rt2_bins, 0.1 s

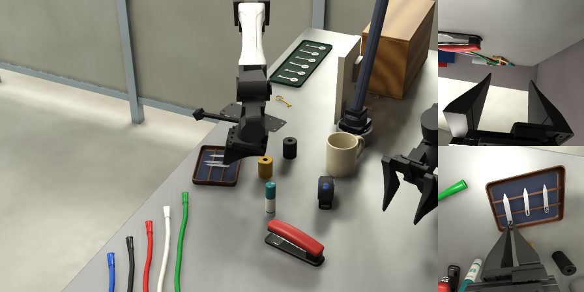R 343 -187 61, 4 -16 -99, -88 -47 4, 8. L 352 295 120, 89 -8 -44, 12 99 7, 75. Camera 1545 735 1162, -65 -51 -57, -60 80 -4

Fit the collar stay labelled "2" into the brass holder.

0 125 130 132 143 122 114 255 128 128 128 128 128 128 0
